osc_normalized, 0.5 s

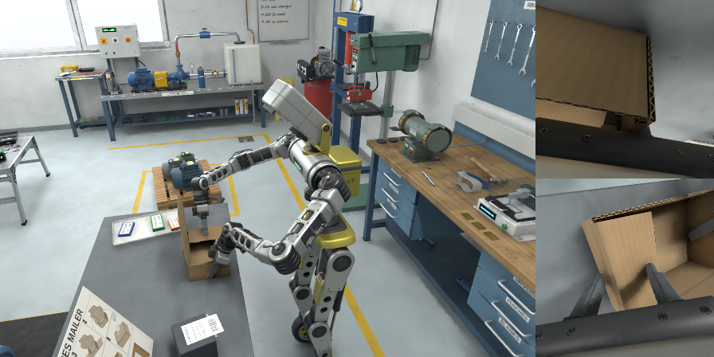R 494 -96 70, 1 45 -89, 2 89 45, 60. L 500 118 25, 49 -1 -87, 2 100 0, 9. Base. Camera 517 1270 1007, -19 -87 -46, -97 23 -3

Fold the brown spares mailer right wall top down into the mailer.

[-0.002, -0.001, -0.177, -0.579, -0.001, -0.003, 0.31, -0.004, 0.000, 0.000, 0.000, 0.000, 0.000, 1.00, 0.000, 0.000, 0.000]
